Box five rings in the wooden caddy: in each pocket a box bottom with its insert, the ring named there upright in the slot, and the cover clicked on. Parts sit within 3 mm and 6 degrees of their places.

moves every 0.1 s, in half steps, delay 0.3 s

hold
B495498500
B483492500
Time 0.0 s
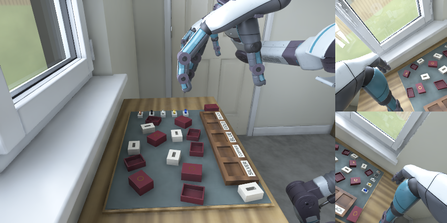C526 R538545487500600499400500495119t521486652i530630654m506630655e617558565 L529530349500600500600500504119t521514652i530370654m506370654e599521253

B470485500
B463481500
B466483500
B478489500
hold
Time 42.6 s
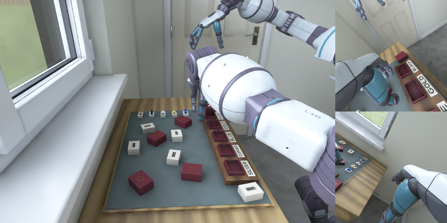C526 R552545532500600499400500495119t521486652i530630654m506630655e677524582 L531591437500600499504499400060t522482653i533402655m509402655e574553309

L446512446e508506488
L461512461498498500500
L471510473498498500500
L484510487
L492508492
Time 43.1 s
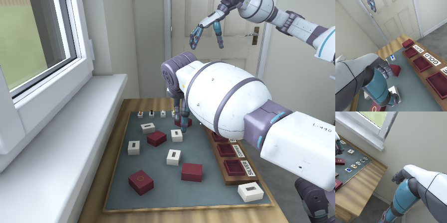C526 R552545532500600499400500495119t521486652i530630654m506630655e677524582 L514593420501600500506500400060t521482653i533402655m509402655e576554304

L498506498
hold
hold
hold
L502506502502498500500
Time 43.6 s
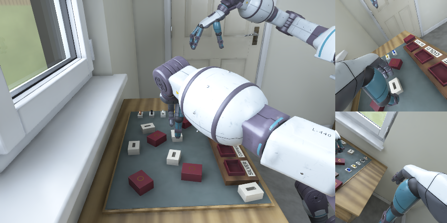C526 R552545533500600499400500495119t521486652i530630654m506630655e677524582 L509595416501600499507499400060t521482653i533402655m509402655e577555304

L502512502
L502518502
L500518502t500498500i500502500m500502500
L500516500t500495500i500505500m500505500
L500512500i500505500
Lt500496500i500505500m500505500
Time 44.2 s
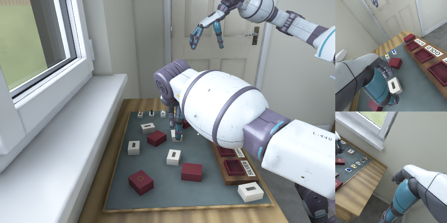C526 R552545532500600499400500495119t521486652i530630654m506630655e677524582 L510597417501600500508500400060t521482653i533402655m509402655e577557303

Lt500496500i500506500m500505500
Lt500496500i500506500m500505500
Lt500501500i500506500m501505500
Lt500497499i500502499m500501499
Lt501489498i500504499m500503499
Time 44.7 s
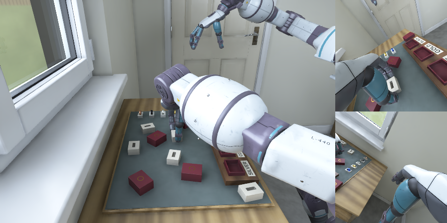C526 R552545533500600499400500495119t521486652i530630654m506630655e677524582 L510599417501600500508500400048t522477653i533409655m509408655e577558303

L500498500t501481497i499506499m500505498
L500486500t501481497i499508499m500507498
L506470502t501482497i499510498m500509498
L526458511498502502500t501482497i499511498e500472492
L549454520496502504500e502466488
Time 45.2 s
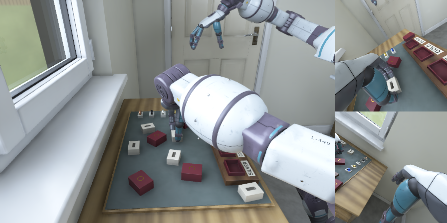C526 R552545533500600499400500495119t521486652i530630654m506630655e677524582 L510599417501600500508500400045t522475653i534411655m509410654e577558303

L573458530496502504500i499510498e504468486
L589466535496502506500e506474486
L599480539494502506500e506478486
L599486539494502506500e502480494
L589494537496502504500e498486502
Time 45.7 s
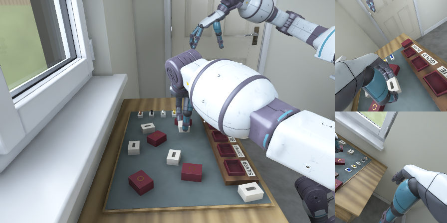C526 R552545533500600499400500495119t521486652i530630654m506630655e677524582 L518590420499600498507498400044t521475653i534412655m509411654e578552301

L575500532498504504500e498490502
L555508522498502502500
L538510515498502500500
L520512507t503481497
L508510504
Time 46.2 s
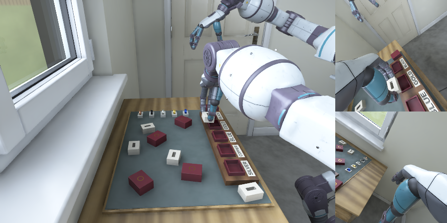C526 R552545533500600499400500495119t521486652i530630654m506630655e677524582 L541587429493600494506494400044t521475653i534412655m509411655e578547300

L500506500
hold
hold
L500500500
L500502500
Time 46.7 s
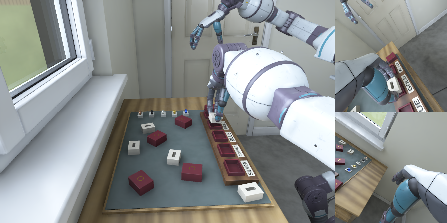C526 R552545533500600499400500495119t521486652i530630654m506630655e677524582 L547590431492599493505493400044t522475654i534412655m509411654e578548301

L500506498500500502500
L498510496
L498512496
L500510500
L504506504
L504502506
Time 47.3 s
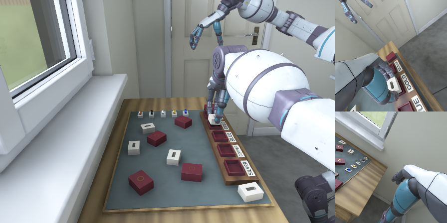C526 R552545533500600499400500495119t521486652i530630654m506630655e677524582 L546591431492599493505493400044t522475654i534412655m509411654e578548300

L502504502506500496500
L496508496510500490500
L492514492510500488500
L492514494510500490500
L498514496
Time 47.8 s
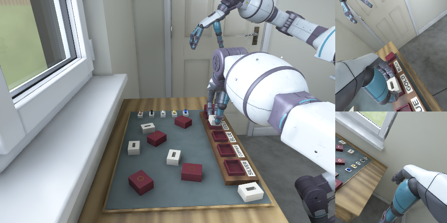C526 R552545533500600499400500495119t521486652i530630654m506630655e677524582 L547592431493600495505495400044t522475654i534412655m509411654e578550300

L500510498502500498500
L500504500
hold
hold
hold
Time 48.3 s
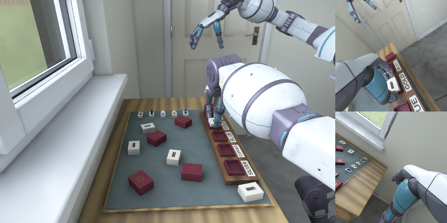C526 R552545533500600499400500495119t521486652i530630654m506630655e677524582 L546595431499600501504501400044t522475654i534412655m509411654e580555298

L500500500500502500500t501486497i499507498m499506498
Lt500495499i500502499m500502499
L500500500500502500500t500501500i500499500m500499500
hold
Lt500501500i500499500m500499500
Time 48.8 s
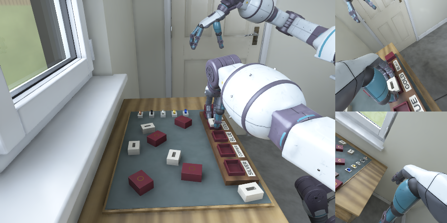C526 R552545533500600499400500495119t521486652i530630654m506630655e677524582 L546595431500600500504500400044t522476653i534412655m509411654e580556298

Li500499500m500499500
Lt500503500i500497500m500497500
L500496500t500504500i500495500m500496500
L498484500500498500500t500502500
L492474500500496500500t499500500e496478502
